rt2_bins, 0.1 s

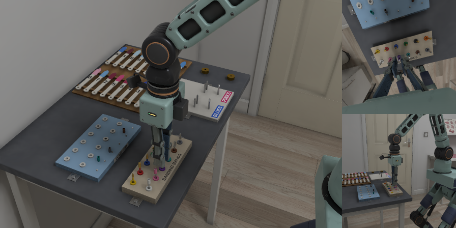R 449 -21 62, 0 0 -100, -16 -99 0, 14. Base. Camera 272 603 686, 19 -77 -61, -96 -26 2

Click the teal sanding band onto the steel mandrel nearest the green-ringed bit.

0 129 128 131 128 128 128 229 128 128 128
